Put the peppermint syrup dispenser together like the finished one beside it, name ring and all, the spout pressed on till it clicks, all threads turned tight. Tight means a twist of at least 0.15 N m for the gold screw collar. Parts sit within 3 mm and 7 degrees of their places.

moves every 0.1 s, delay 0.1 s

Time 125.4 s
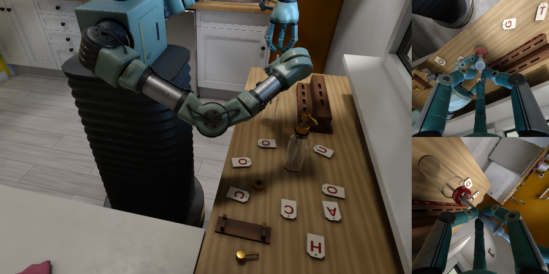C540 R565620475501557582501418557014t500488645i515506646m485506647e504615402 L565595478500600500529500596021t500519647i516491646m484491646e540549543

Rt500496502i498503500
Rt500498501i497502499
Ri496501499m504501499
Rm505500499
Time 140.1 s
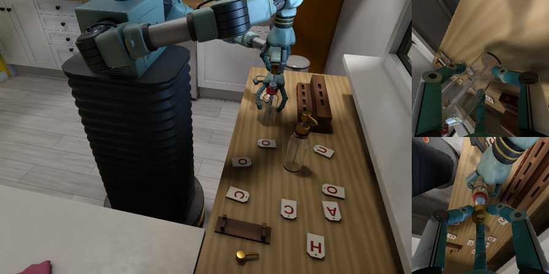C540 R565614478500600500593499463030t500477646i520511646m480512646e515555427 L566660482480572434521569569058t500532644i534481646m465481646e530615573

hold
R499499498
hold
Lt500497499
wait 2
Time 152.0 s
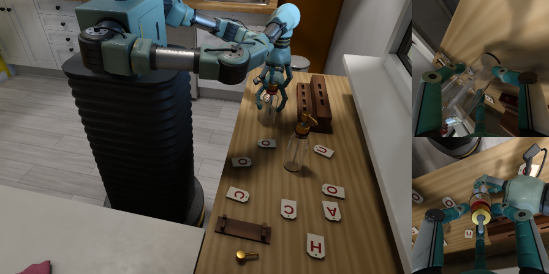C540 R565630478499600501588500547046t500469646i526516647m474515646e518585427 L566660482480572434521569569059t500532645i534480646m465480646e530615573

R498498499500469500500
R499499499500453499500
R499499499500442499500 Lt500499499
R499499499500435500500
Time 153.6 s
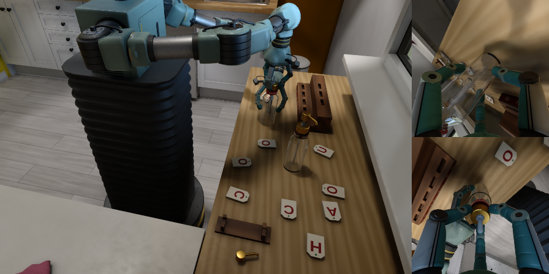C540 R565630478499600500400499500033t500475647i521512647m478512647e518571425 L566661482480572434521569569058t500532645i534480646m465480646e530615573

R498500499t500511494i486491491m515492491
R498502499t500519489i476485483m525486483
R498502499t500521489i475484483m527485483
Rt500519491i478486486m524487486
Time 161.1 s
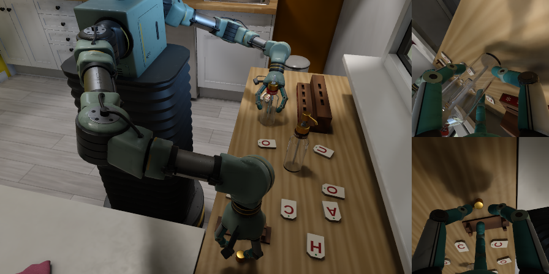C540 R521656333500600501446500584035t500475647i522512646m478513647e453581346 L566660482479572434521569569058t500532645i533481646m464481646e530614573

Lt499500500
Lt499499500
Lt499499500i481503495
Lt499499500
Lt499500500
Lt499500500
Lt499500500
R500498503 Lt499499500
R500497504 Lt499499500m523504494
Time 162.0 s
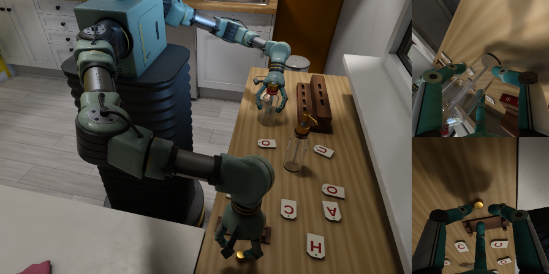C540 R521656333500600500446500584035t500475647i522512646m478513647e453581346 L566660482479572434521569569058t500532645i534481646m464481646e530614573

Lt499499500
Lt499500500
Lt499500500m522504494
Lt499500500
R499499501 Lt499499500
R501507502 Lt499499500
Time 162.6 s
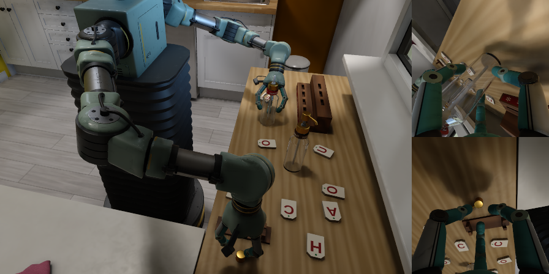C540 R522656333500600500446500584035t500475647i522512646m478513647e453581346 L566660482479572434521569569058t500532645i534481646m464481646e530614573

R503518502 Lt499499500
R504528503 Lt499500500
R503531502 Lt499500500
R500528502 Lt499500500
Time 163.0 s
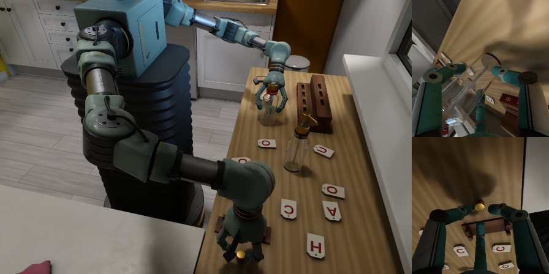C540 R523663334500600501446500584035t500475647i522512646m478513647e455583347 L566660482479572434521569569058t500532645i534481646m464481646e530614573

R499522502 Lt499499500
R499514502 Lt499499500
R499506501499499500500 Lt499499500
Lt499500500
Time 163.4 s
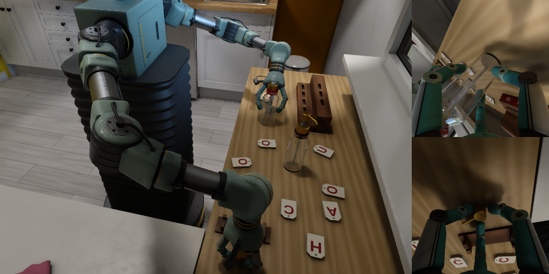C540 R523670334500600501446500584035t500475647i522512646m478513647e457588348 L566660482479572434521569569058t500532645i534481646m464481646e530614573

Rt500502500i499500501m502499500 Lt499500500
Rt500510500i492496501m509495500 Lt499500500
Rt500502499i497499499m503498499
Rt500501500i498499500m501499500
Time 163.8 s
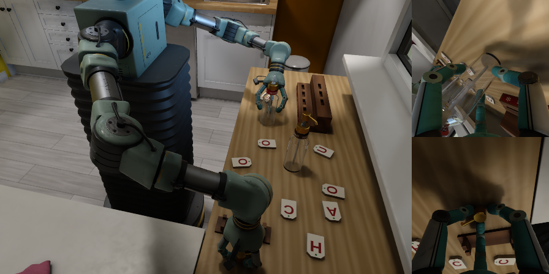C540 R523671334500600500445500584026t500480647i519511647m482511647e457588348 L566660482479572434521569569058t500532645i534481646m464481646e530614573

Rt500505500i495497500m505497500 Lt499499499
Rt500507498i493495497m507495497 Lt499499499
Rt500501500i499499500m501499500 Lt499499500
Rt500502499i496497498m504498498 Lt499500500
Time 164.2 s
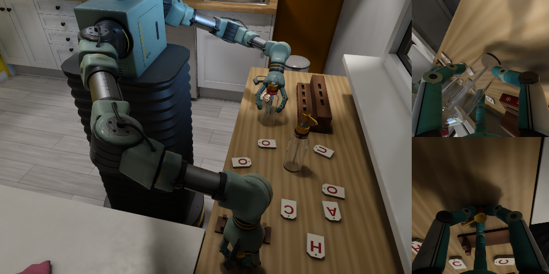C540 R523671334500600500445500584020t500482646i516509647m484509647e457588348 L566660482479572434521569569058t500532645i534481646m464481646e530614573

Rt500508497i490494495m510494495 Lt499500500
Rt500514494i483490491m517491491 Lt499499500
Rt500515493i482490490m518490490 Lt499499500
Lt499499500
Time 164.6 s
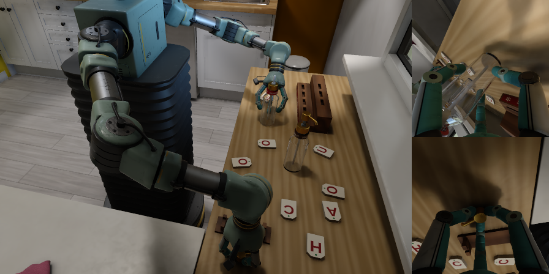C540 R523671334500600500445500584018t500483646i515508646m485509646e457588348 L566660482479572434521569569058t500532645i534481646m464481646e530614573

Lt499500500
Lt499500500
Lt499500500
Lt499499500
Lt499499500
R500487504500501498500 Lt499499500
R500473507499502495500 Lt499500500
R502461518498506488500 Lt499500500
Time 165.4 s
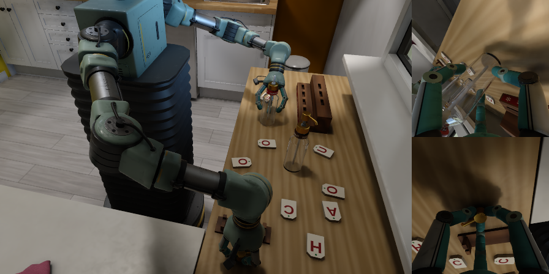C540 R523669334501600500446501584018t500483646i515509646m485509646e457588348 L566660482479572434521569569058t500532645i534481646m464481646e530614573

R504457532497511480500 Lt499500500
R506457546497515473500 Lt499499500
R509457558498518470500 Lt499499500m522503494
R511459566501520470500 Lt499499500
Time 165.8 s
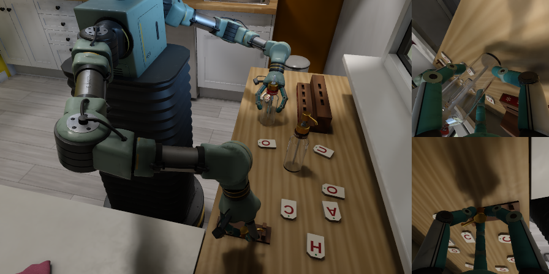C540 R526655344524597494459516590018t500483646i515509646m485509646e444583344 L566660482479572434521569569058t500532645i534481646m464481646e530614573

R513461572504521473500 Lt499499500
R514463574507521477500m516489490e511501502 Lt499500500
R516465576509520483500e530501505 Lt499500500
R517467576510520487500e546500509 Lt499500500
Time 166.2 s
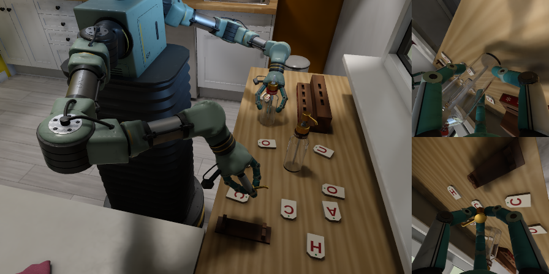C540 R531642368550586488487521597018t500483646i515509646m485508646e438583343 L566660482479572434521569569058t500532645i534481646m464480646e530614573

R518468576511519493500e561497515 Lt499499500
R518470575512519497500 Lt499499500
R519471575513518502500 Lt499499500
R519472576513517506500 Lt499500500
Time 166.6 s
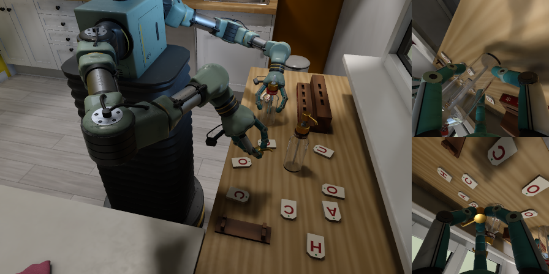C540 R538632393554583487511509599018t500483646i514509646m485508646e456582347 L566660482479572434521569569058t500532645i534481646m464480646e530615573

R520472576513517509500 Lt499500500
R520475576512516513500 Lt499500500
R521476576511516515500 Lt499499500
R522478577510515518500 Lt499499500
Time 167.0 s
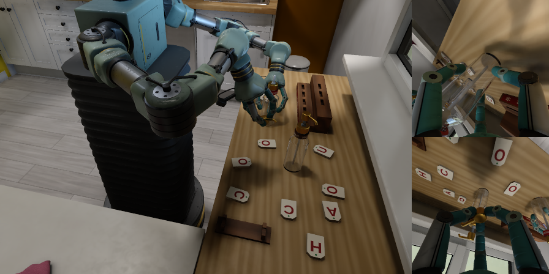C540 R545623419542590490531496595018t500483646i514509646m485508646e483578361 L566660482479572434521569569058t500532645i534481646m464480646e530615573

R523480577509514519500i484489491m516490491 Lt499499500
R524481577509513519500 Lt499500500
R525484577508511518500 Lt499500500
R525486576506510517500 Lt499500500
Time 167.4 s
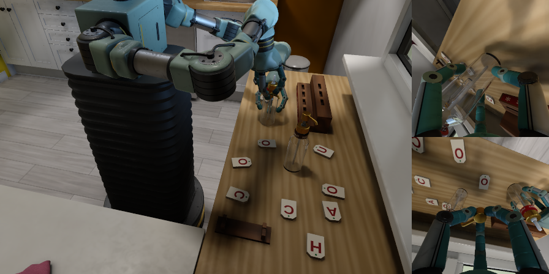C540 R554617445520598495547495588018t500483646i515508646m485508646e504572385 L566660482479572434521569569058t500532645i534481646m464480646e530615573

R525489575505507515500 Lt499499500
R524492569503506511500 Lt499499500
R520494557502504507500 Lt499499500
R514497540 Lt499500500
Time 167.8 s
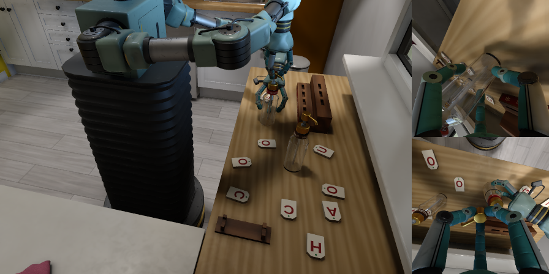C540 R562614471502600499555500583018t500483646i515508646m485508646e516568414 L566660482479572434521569569058t500532645i534481646m464480646e530615573

R507498521 Lt499500500
R502499507501500499500 Lt499500500
Lt499499500
Lt499499500
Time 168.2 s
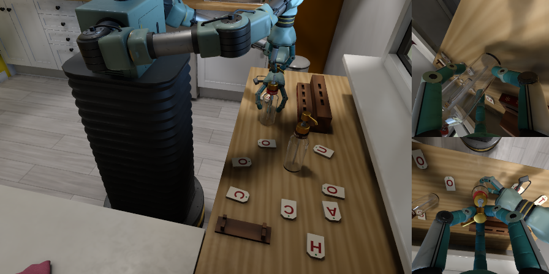C540 R565614479500600500556500583018t500483646i515508646m485508646e517566428 L566660482479572434521569569058t500532645i534481646m464480646e530615573

Lt499499500
R498498500 Lt499500500
Lt499500500
hold
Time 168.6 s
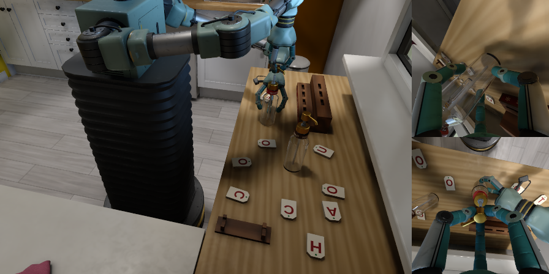C540 R566614478500600500556500583018t500483646i515508646m485508646e517566427 L566660482479572434521569569058t500532645i534481646m464480646e530615573

hold
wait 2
Lm522504495
R498499497
hold
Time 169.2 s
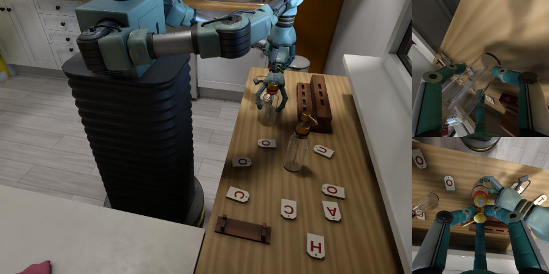C540 R565614478500600500556500583018t500483646i515508646m485508646e517566427 L566660482479572434521569569058t500532645i534481646m464480646e530615573

Lt499499499m523505494
Lt499499499
R498499499 Lt499499499
Lt499499500m522504494
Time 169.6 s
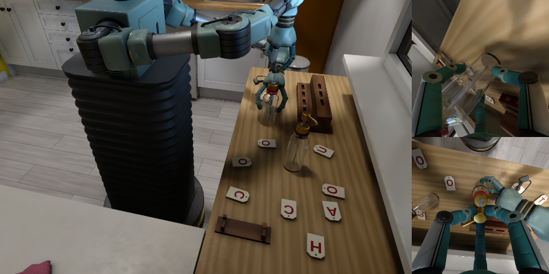C540 R565614478500600500556500583018t500483646i515508646m485508646e517566427 L566660482479572434521569569058t500532645i534481646m464480646e530615573

R498500499 Lt499500500
R497504500500499500500 Lt499500500
R496508500 Lt499499500
R496511501500498501500 Lt499499500
R497511500 Lt499499500
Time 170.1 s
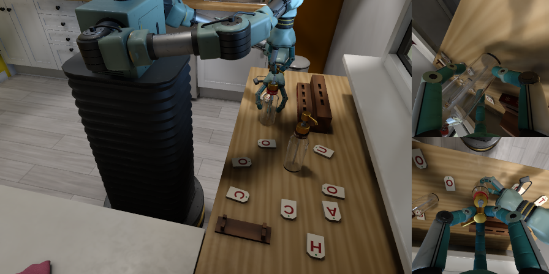C540 R565615478500600500556500583018t500483646i515508646m485508646e518567427 L566660482479572434521569569058t500532645i534481646m464480646e530615573

R498509500 Lt499499500
R498508499 Lt499499500
Lt499499500
Lt499499500
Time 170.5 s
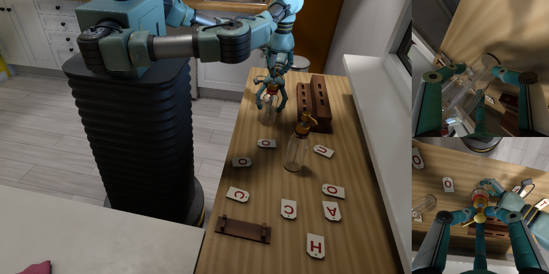C540 R565619478499600500555500584018t500483646i515508646m485508646e518570427 L566660482479572434521569569058t500532645i534481646m464480646e530615573

Lt499500500
Lt499500500
Lt499499500
Rt500512494i487491493m513492493 Lt499499500
Rt500505498i495497498m505497498 Lt499499500m522505494
R499499499500499499500t500499500i501500500m499500500 Lt499499500
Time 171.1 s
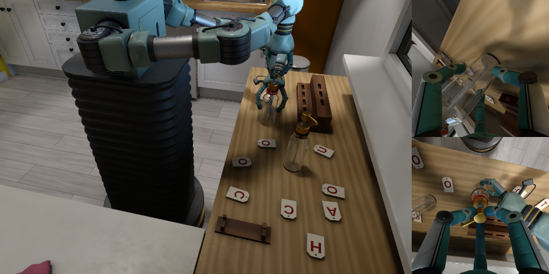C540 R565620478499600500555500584018t500483646i515508646m485508646e518570426 L566660482479572434521569569058t500532645i534481646m464480646e530615573

Rt500498500i502501500m498501500 Lt499499500
Rt500497500i503501500m497501500 Lt499499500
R498499499500500500500t500496500i503502500m497502500 Lt499499500
R498498499 Lt499499500
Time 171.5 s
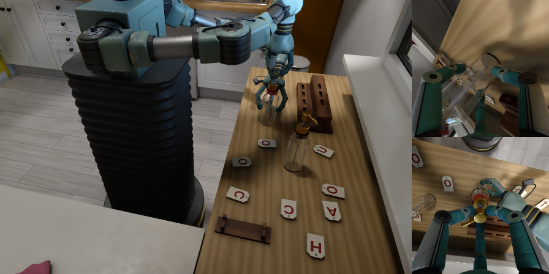C540 R565620478500600500554500584024t500480646i517510647m483510646e518570426 L566660482479572434521569569058t500532645i534481646m464480646e530615573

R498493500i502501500 Lt499499499
R498487500500501499500m499501500 Lt499499499
R498482500i501501500 Lt499500500
R498479499t500499500 Lt499500500
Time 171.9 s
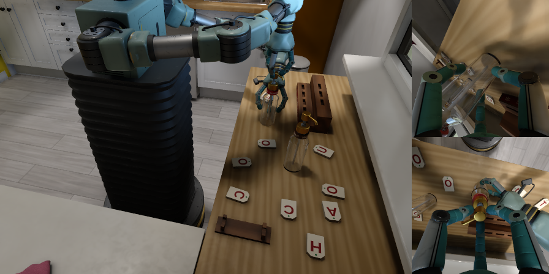C540 R565617478500600500555500584029t500477646i519511647m481511647e518569426 L566660482479572434521569569058t500532645i534481646m464480646e530615573

R498484499m499500500 Lt499499500
Lt499499500
Lt499499500
Rt500503500i497498500m503498500 Lt499499500
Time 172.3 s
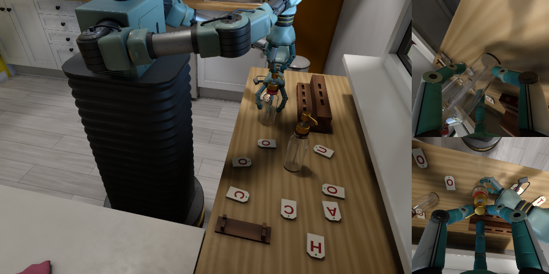C540 R565613478501600500555500584031t500476646i520512647m480511647e517566427 L566660482479572434521569569058t500532645i534481646m464480646e530615573

Rt500505500i495497500m504498500 Lt499499500
Rm504498500 Lt499499500
Rt500505500i495497500m505498500 Lt499499500
Rt500505500i495497500m504498500 Lt499499500
Rt500505500i495497500m504497500 Lt499499500
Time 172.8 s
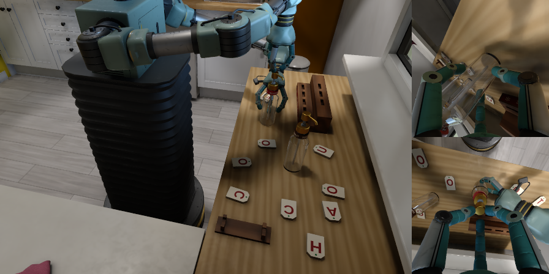C540 R565613478501600500555500584021t500482646i515509647m484509647e517566427 L566660482479572434521569569058t500532645i534481646m464480646e530615573

Rt500505500i495497500m504497500 Lt499499500
Rt500505500i495497500m505497500 Lt499499500
Rt500505500i495497500m505498500 Lt499499500
Rt500505500i495497499m505497500 Lt499499499
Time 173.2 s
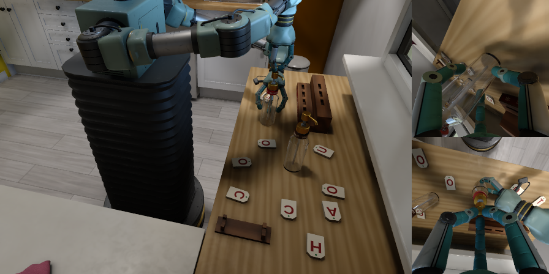C540 R565613478501600500555500584008t500488647i510506647m489506647e517566427 L566660482479572434521569569058t500532645i534481646m464480646e530615573

Rt500505500i495497499m505497500 Lt499499499
Rt500505500m505497500 Lt499500500
Rt500504498i494496497m506497497 Lt499500500
R498501499t500505497i493495496m507496496 Lt499499500
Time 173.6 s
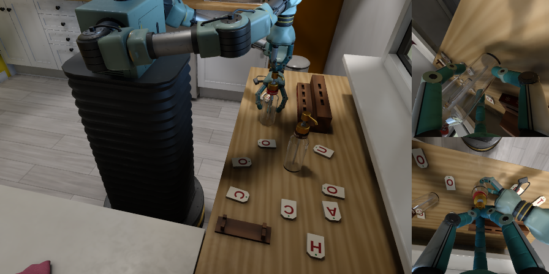C540 R565613478501600500555500584000t500493648i507504648m493504648e517566427 L566660482479572434521569569058t500532645i534481646m464480646e530615573

R498503499 Lt499499500
R498505499t500505498 Lt499499500
R498506499 Lt499499500
R498506499 Lt499499500
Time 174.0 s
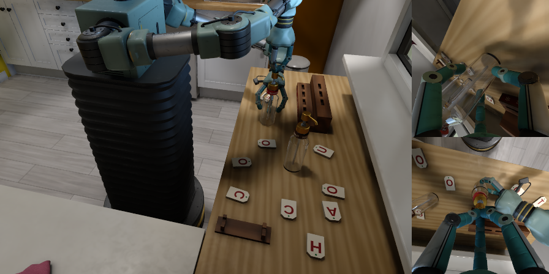C540 R565614478501600500555500584000t500492647i506503647m493504647e517566427 L566660482479572434521569569058t500532645i534481646m464480646e530615573

R498507499i493496497 Lt499499500
R499509499t500516491i480489487m519490487 Lt499499500
R499512499t500527482i467481471m532482472 Lt499499500
R499514499t500533473i461477457m539478458 Lt499499500
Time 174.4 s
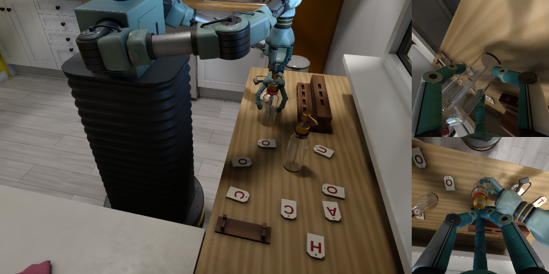C540 R564615479501600500555499584000t500493647i505503647m494503647e518567426 L566660482479572434521569569058t500532645i534481646m464480646e530615573

R500515498t500533474m538479459 Lt499499500
Rt500532475i462478459 Lt499499499m522504494
Lt499499499
Lt499499499
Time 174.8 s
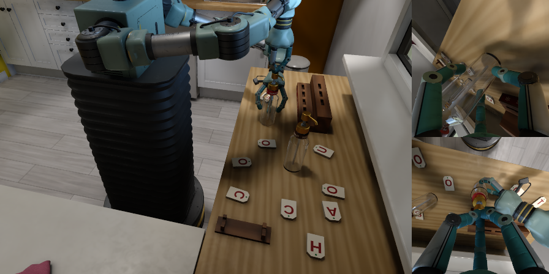C540 R564615479501600500555499584000t500495646i504503646m495503646e518568427 L566660482479572434521569569058t500532645i533481646m464480646e530615573

Lt499499500
Lt499499500
Lt499499500
Lt499499500
Rt500534472i460477454m539478455 Lt499496499i477505493m531509489
R500511497t500535470i459476451m541477452 Lt499483494i463515483m544518478
R500507497i459476450m541477451 Lt499480491i463518481m542521477
R500503498 L499498500500500500500t500494498i484506496m518507495
R500498498 L499498500500499500500t500503501i501499500m499498500
R499490498t500526479i467480465m533482466 Lt500505501i502498500m497498500
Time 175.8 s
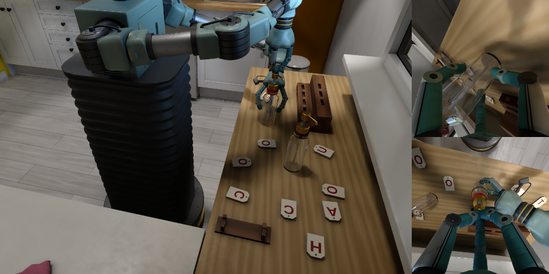C540 R565615479501600500555500584000t500495646i504503646m495503646e518567427 L566660482479572434521569569056t500530644i534482646m464482646e531615573

R498481498t500502494i492495490m509495490 Lt500506501i503497500m497497500
R498471497500498498500t500482501i515508500m486509500 L498498500500500500500t500506500i503497500m497497500
R499465494500494496500t500479502i519511501m482511501 L498497501t500512501i507495500m494495500
R503467486500486490500i517510503 L500490506t500511501i505496500m496497500
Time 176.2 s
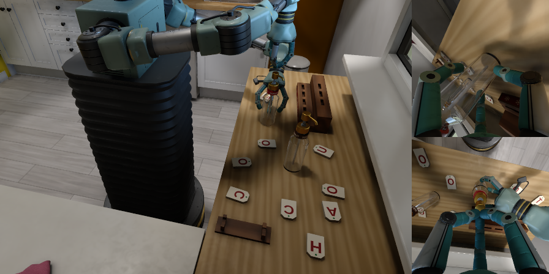C540 R565609478501600500554499584007t500486645i509505644m490505644e517564427 L566660482480572434520569569067t500537645i537479646m461478646e530615573

R507473477499478485500 L503483513t500509501i503498500m499499500
R511481470497472481500t500498500 L506474521t500504501
R512486467495469479500 L506470526m501500501
R513489466493469478500 L508463532
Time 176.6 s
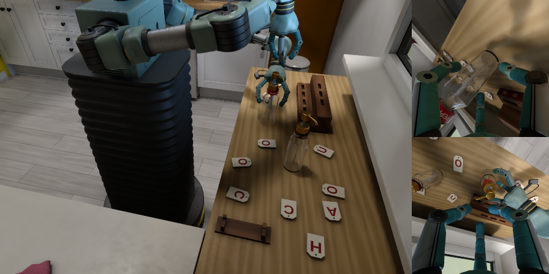C540 R568601471519598500530494595037t500473647i523513647m477513647e515558418 L568655487480572434520569570079t500547646i541476646m458476646e530612576

R514490464492469478500 L509457538t500501500
R516491461490471478500 L511453541
R518492457489472479500 L511454541
R518493456489477481500 L509461533
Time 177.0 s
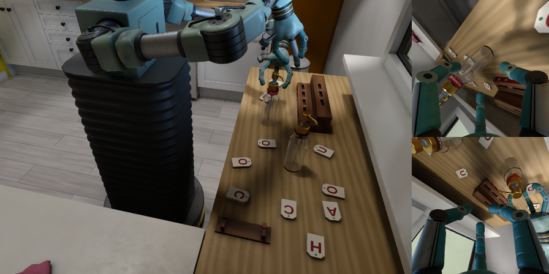C540 R575597458543590502493501600038t500473647i523513647m476513647e510558402 L572641500480572434520569569080t500548646i541476646m458476647e529603584

R517493458491482485500 L507470525
R514494465494489491500 L503482514
R511495474496494495500
R506497485
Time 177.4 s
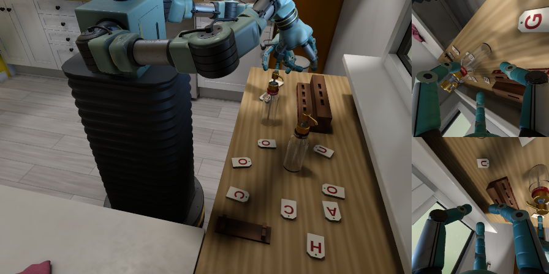C540 R581595445557582503474514596038t500473647i523513647m476513647e505560389 L574631508480572434520569569080t500548646i541476646m458476647e529596588

R502498493
hold
hold
L498498499
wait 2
L498498498
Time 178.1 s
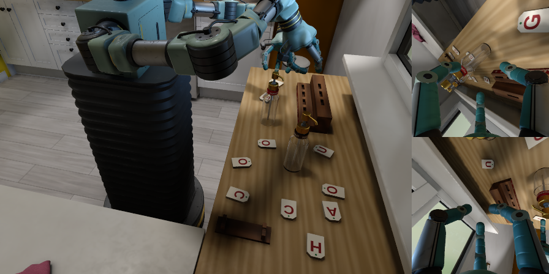C540 R582595442558582503474516595038t500473647i523513647m476513647e504560388 L574631509479572434520569569080t500548646i541476646m458476647e529596588

hold
hold
hold
hold
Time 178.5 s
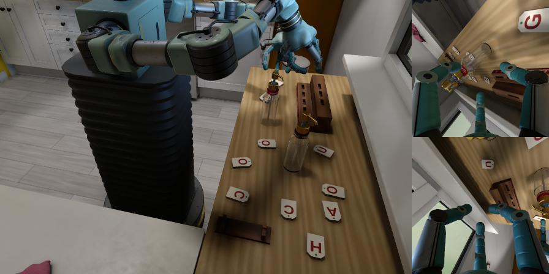C540 R582595442558582503474516595038t500473647i523513647m476513647e504560388 L574631508480572434520569569080t500548646i541476646m458476647e529596588

hold
hold
hold
hold
